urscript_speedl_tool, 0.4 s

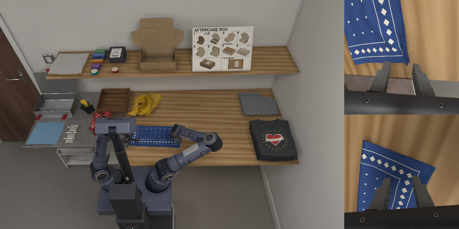R -12 1553 1132, 0 91 42, 28 40 -87, 35. L -365 1554 1097, 2 91 42, -31 40 -86, 35. Base. Camera 2449, -2 75 66, 100 3 0

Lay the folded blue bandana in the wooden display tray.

speedl(in_tool([-0.024, -0.107, 0.024, -0.25, -0.15, -0.57]), a=5) # right
rq_move(164) # right
speedl(in_tool([0.069, -0.045, -0.008, -0.22, 0.13, 0.57]), a=5) # left
rq_move(164) # left
set_base([0.000, 0.000, 0.000])
